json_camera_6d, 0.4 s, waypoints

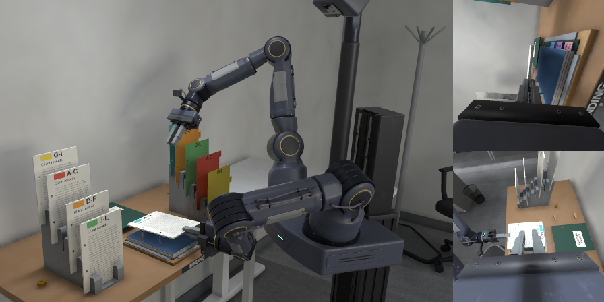R -188 -34 1551, -41 84 -36, -82 -17 54, 14. L -132 265 1490, -83 -13 55, 1 97 24, 3. Base. Camera 746, 4 -96 -27
{"right": {"position": [-0.188, -0.034, 1.551], "rotation": [-0.396, -0.513, -0.761, -0.823, -0.169, 0.542], "gripper": 0.014}, "left": {"position": [-0.132, 0.265, 1.490], "rotation": [0.562, -0.202, 0.802, 0.010, 0.971, 0.238], "gripper": 0.003}, "base": [0.000, 0.000, 0.000]}

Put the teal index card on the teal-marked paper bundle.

{"right": {"position": [-0.205, -0.103, 1.610], "rotation": [-0.388, -0.542, -0.746, -0.824, -0.159, 0.544], "gripper": 0.014}, "left": {"position": [-0.134, 0.271, 1.490], "rotation": [0.559, -0.203, 0.804, 0.009, 0.971, 0.239], "gripper": 0.000}, "base": [0.000, 0.000, 0.000]}
